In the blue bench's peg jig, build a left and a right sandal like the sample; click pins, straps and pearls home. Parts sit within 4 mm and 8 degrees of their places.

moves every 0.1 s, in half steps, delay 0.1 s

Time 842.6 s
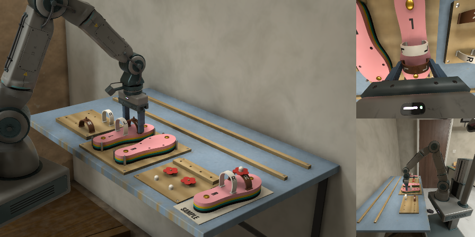C521 R467666653502600501434500575072e410551615

R500512500
R500502500
R500500500
hold
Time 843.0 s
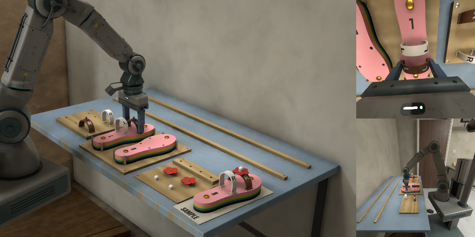C521 R467666653501600501434500575072e409551615

hold
R499500502500500500510
R499500502500500500508
R500500500
hold
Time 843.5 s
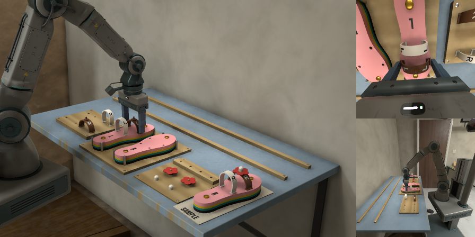C521 R467666654502600501434500575082e409551615

R500494500
R500482500
R500462500
R500438500
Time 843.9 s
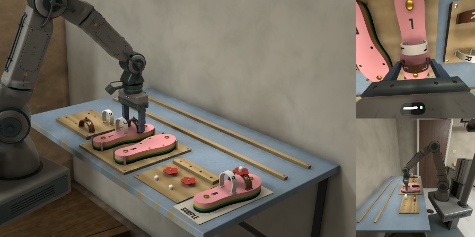C521 R467664653501600501434500575080e408551614

R484438516500500500488
R458460543
R438486565497500501500
R429500573
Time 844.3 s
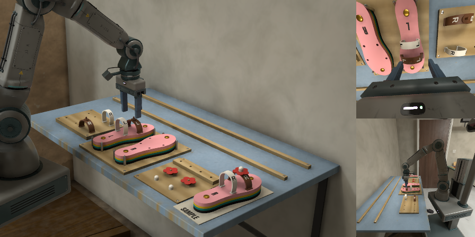C521 R463653657502600502434500575068e401549613

R429510571499500502500
R433514568499500502500
R444516559
R457516545
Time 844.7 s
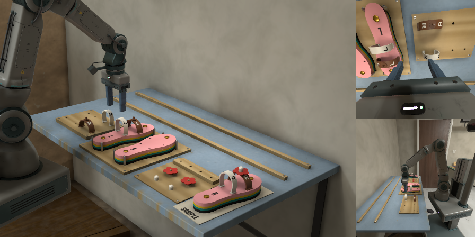C521 R448654673501600500434500575068e399549617

R471516528
R483516518
R493512508
R497506503
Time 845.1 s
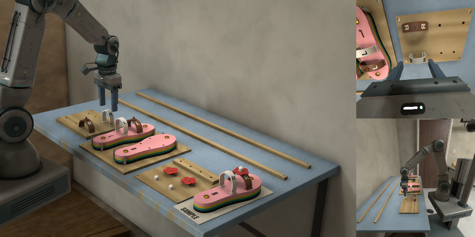C521 R442657680500600500434500575068e400549620

R500502500499500502500
hold
hold
R500500500
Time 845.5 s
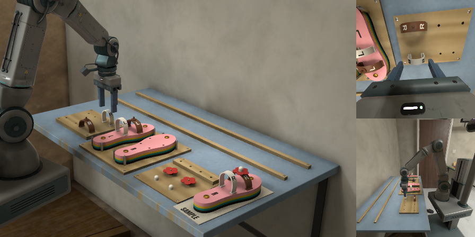C521 R441659680500600500434500575068e401550621

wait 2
R499506502
R497516501
R497530501
R497540501
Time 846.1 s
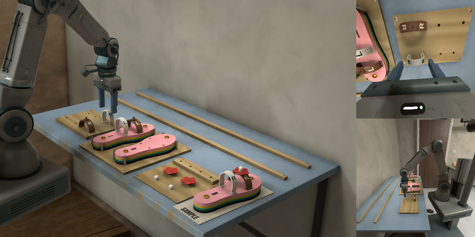C521 R441660681500600500434500575068e401550622

R499546502
R500542500
R500532500
R500520500
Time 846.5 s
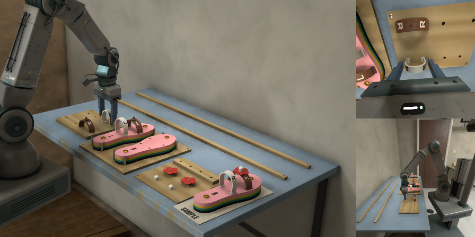C521 R441669681500600499434500575068e406552625

R500510500
R501504498
hold
R500500500
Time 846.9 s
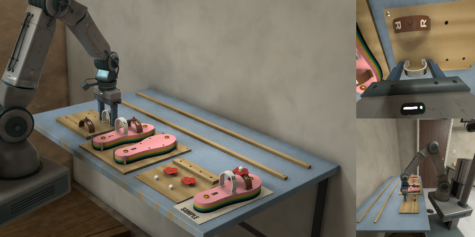C521 R441672681500600500434500575068e408553626

R500500500501500498473
hold
hold
hold
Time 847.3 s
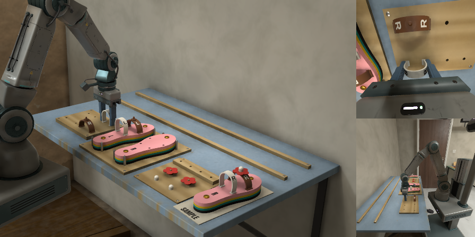C521 R441672681500600500434500575054e407553626

R500498500
R500486500
R501470498
R505444491
R512424483
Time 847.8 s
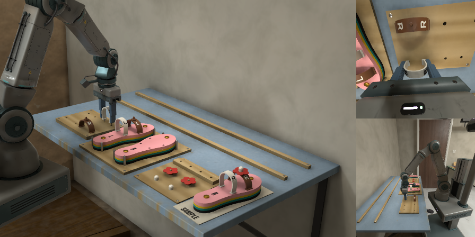C521 R441668680500600500434500575054e406552625

R526418462
R539426441499500502500
R549444424
R554462415
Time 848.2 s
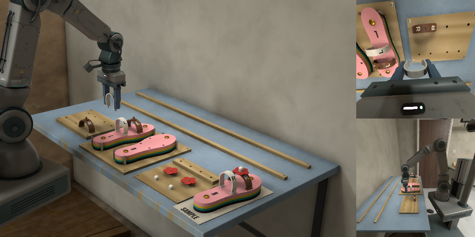C521 R447651671500600500434500575054e397548617

R558476410
R559488408
R559496406
R561502407
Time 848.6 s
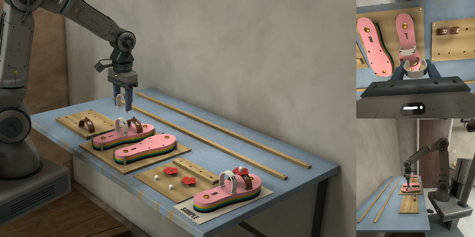C521 R458647654500600500434499575054e393547611

R561510409
R558518410
R555528413
R550540422e548512484
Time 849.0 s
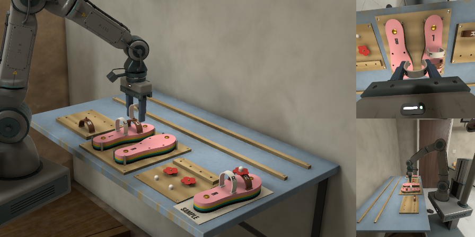C521 R472650632499600500434499575054e398547609

R538546443
R523546463
R510538484
R504526495
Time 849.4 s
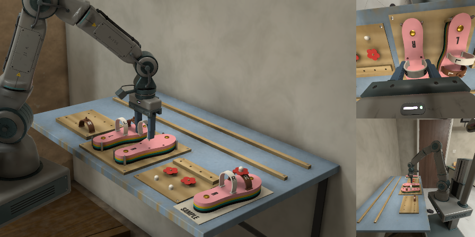C521 R478658621499600500434500575054e407550606

R501514498
R500506500
R500502500
hold
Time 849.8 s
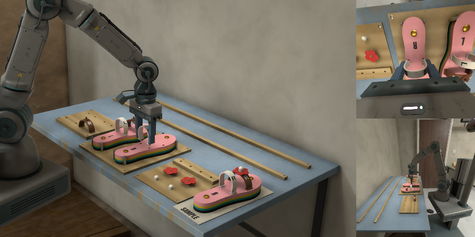C521 R479662621500600500434500575054e410551606

hold
R500500500
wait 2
R500504500501498498500
R500508500
R500512500
R500514500503500499500
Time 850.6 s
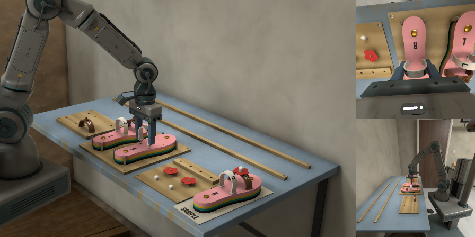C521 R479663620500600500434500575054e410551606

R500512500
R500508500
R500508500
R500508500
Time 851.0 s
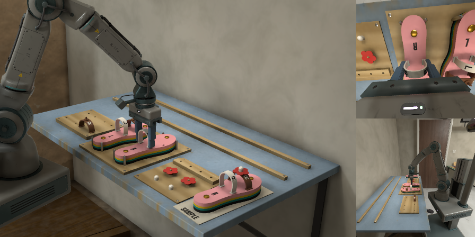C521 R479665620501600501434500575054e411551606

R500510500
R500512500
R500516500
R500518500
R500522500
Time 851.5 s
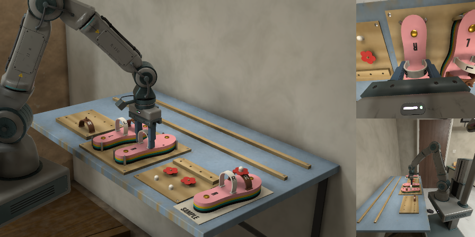C521 R479666620501600501433500575054e411551606

R502522501
R500524500
R500522500
R500512500
R500502500
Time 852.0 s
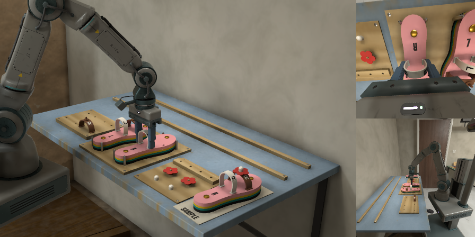C521 R479666620501600501433500575054e412551606

R500500500
hold
hold
R500500500499500502510
hold
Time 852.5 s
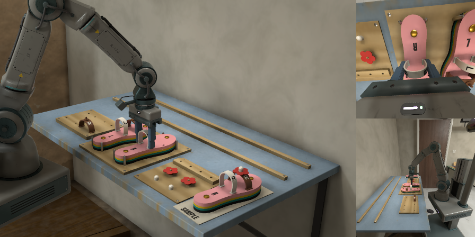C521 R479666620501600501434500575054e411551606

hold
hold
R500494500
R500482500
R500458500
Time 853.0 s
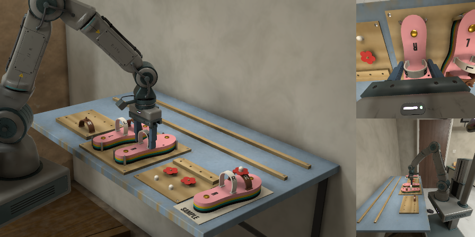C521 R479666620500600501434500575064e411551606

R500432500
R485430514500500500520
R454448537
R429472558
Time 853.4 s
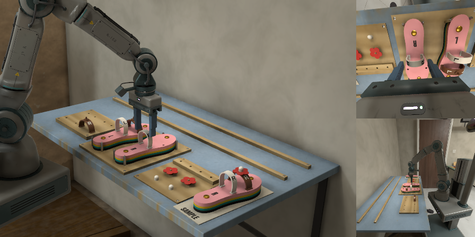C521 R478654621501600501434500575065e404549606

R419490565
R415500568
R415504568
R415504568499500502500
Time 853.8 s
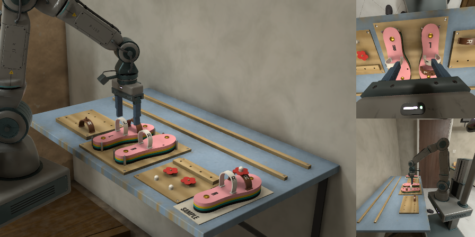C521 R462650635501600501434500575084e390546607

R416502567
R416502567499502502500
R415502568
R418506567
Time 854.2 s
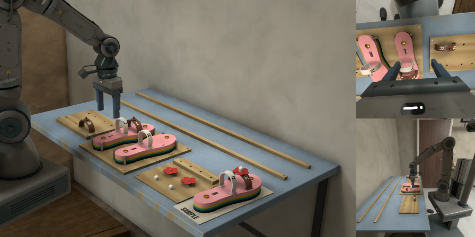C521 R446651648501600500434500575084e381546608

R421510564
R434522551
R456534536
R476538519
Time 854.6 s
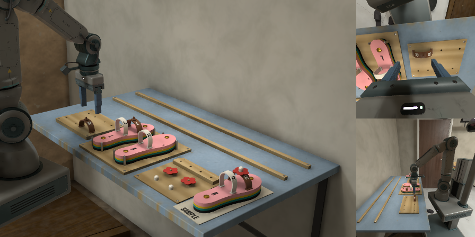C521 R427653663501600500434500575084e379546608

R490530509
R497518501
R500510500
hold
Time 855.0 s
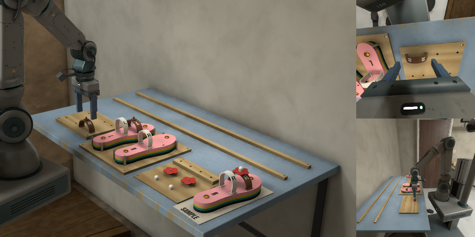C521 R424660666500600500434500575084e383546611

hold
hold
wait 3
R500506500
R497514501
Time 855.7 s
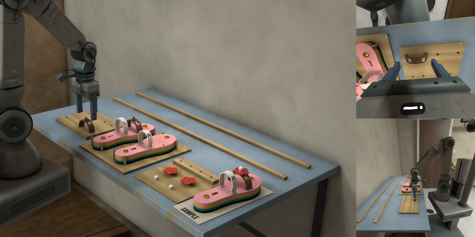C521 R424660666500600500434500575084e383546611

R497526503
R499536504
R500542500
R500538500
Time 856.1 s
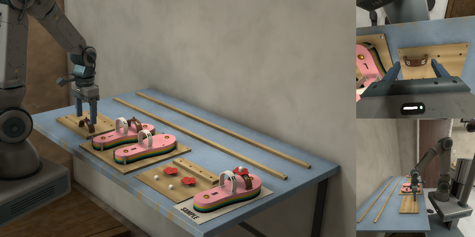C521 R424665666500600500434500575084e387546613

R500528500
R500518500
R501508498
R501504498
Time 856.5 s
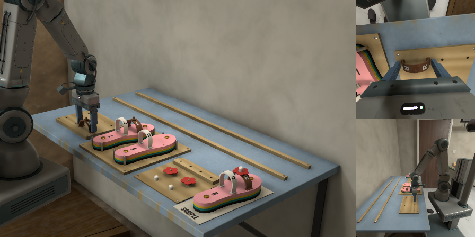C521 R424672666500600500434500575084e393547616

R500502500
hold
hold
R500500500500500500473
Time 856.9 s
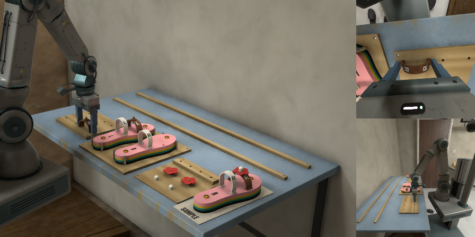C521 R424672666500600500434500575084e393548616

hold
hold
hold
R500496500
R500484500
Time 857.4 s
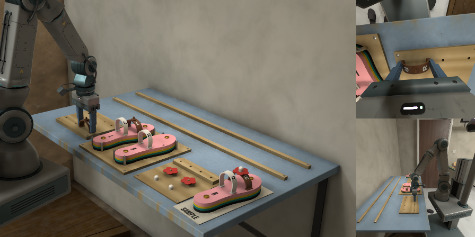C521 R424672666500600500434500575072e393548616

R501468498
R506440496
R518416491
R539410479
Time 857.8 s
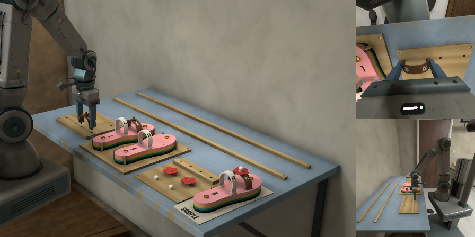C521 R424665666500600500434500575072e387546613

R560420467
R581444456
R594468447
R602486444
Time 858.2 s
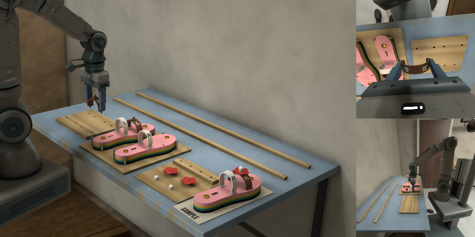C521 R436649659500600501434499575072e380546608

R602496444498500499500
R602500444
R602502444
R602504444e568510498
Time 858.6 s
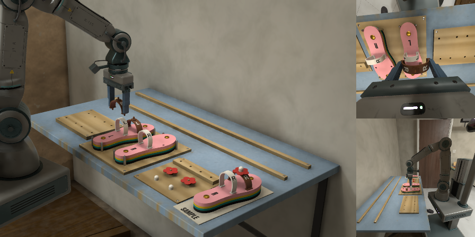C521 R457647647499600500434500575072e390546609

R600510443e572514493
R596524446
R586538453
R562550466
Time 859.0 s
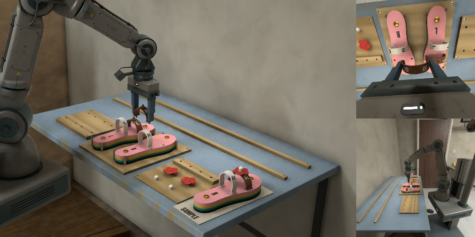C521 R476648636499600500434500575072e405549608

R537554479
R518544491
R506532496
R501516498
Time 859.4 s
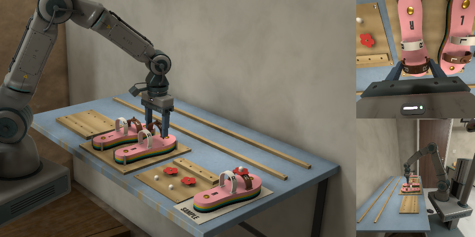C521 R488660629500600499434500575072e417554608

R500508500
hold
hold
hold
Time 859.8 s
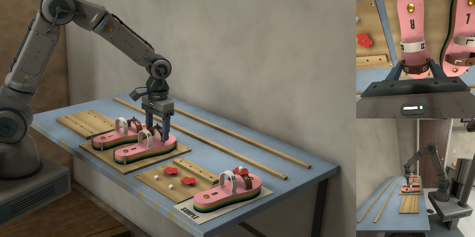C521 R488662629500600499434500575072e418554608

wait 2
R500502500
R498506499503498499500
R498512499
R498514499
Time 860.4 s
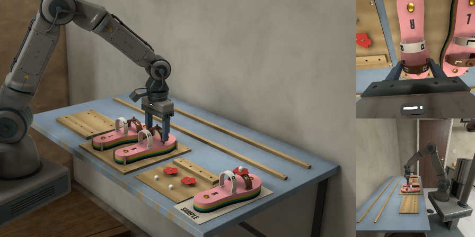C521 R488663629500600500434500575072e418554608

R500514500
R500510500
R500506500
R500506500
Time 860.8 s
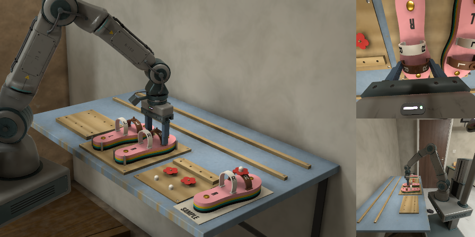C521 R488666629500600500434500575072e419555608

R500508500
R500512500
R500514500
R500518500
R500520500
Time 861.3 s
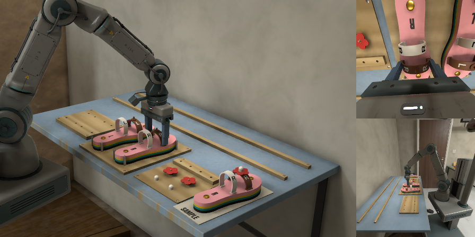C521 R488666629501600500433500575072e420555608

R500522500
hold
hold
R500512500
R500502500
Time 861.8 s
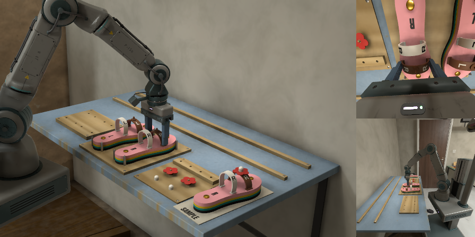C521 R488666629501600501433500575072e420555608

R500500500
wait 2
R500500500500500500510
R500500500500500500508
hold
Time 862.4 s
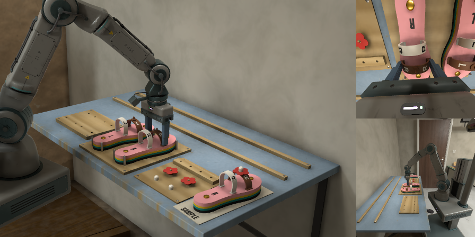C521 R488666629501600501433500575072e419555608

hold
R500494500
R500482500
R500460500
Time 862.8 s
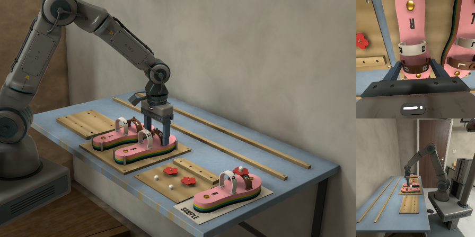C521 R488666629501600501433500575080e419555608

R501436498
R508434477500496500477
R521452439500490500500
R530476411499486502500
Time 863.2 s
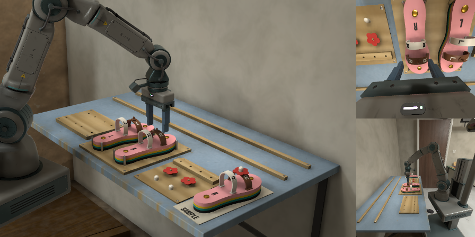C521 R489653626501600501432500573057e414552607

R534490400499482502500
R534504400499480502500
R532514401498480499500
R528532410498480499500
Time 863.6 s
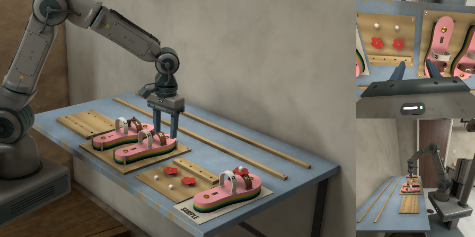C521 R496652605499600501423499564057e416553601

R523552426498480499500
R519560445500484500500
R510556470500490500500e532520475
R504544489498494499500
